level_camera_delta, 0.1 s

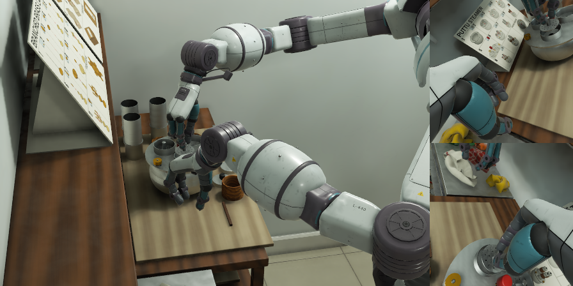R -84 976 1617, 1 100 0, -55 0 -84, 0, tips 21 44 153, 24 71 155, 9 55 81. L -55 968 1320, 0 100 0, 81 0 -59, 33, tips 22 -31 153, 34 -84 155, 9 -84 154. Base. Camera 1174, 0 52 85, 100 -1 0

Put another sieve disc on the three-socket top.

R500503500500500500500t502507498i501494498m500500500 L500500500500500500499t500500500i500499500m500500500 B500500500
